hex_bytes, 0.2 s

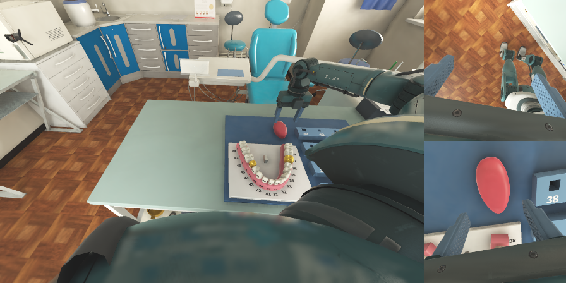R 317 436 523, 1 100 -6, 100 -1 2, 75. L -444 63 47, 0 100 0, 86 0 50, 110. Base. Head -30 48. Camera 533, 0 74 67, 100 0 0

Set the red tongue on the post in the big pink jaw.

8328328EF82287982E524800800800800800800000800800800800800
